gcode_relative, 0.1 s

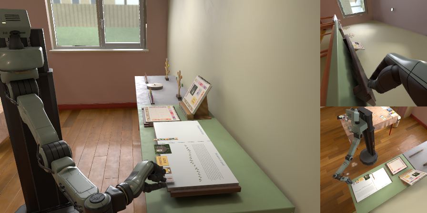R 656 449 34, -6 84 -53, -61 39 69, 0, tips 21 44 149, 23 60 150, 8 54 76, -14 52 67. Base. Camera 1277 164 559, -86 38 -34, 40 92 1

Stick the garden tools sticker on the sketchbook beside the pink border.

G91 G1 X-0.6 Y0.4 Z0.3 A1.1 B-3.4 C1.7 S0.0
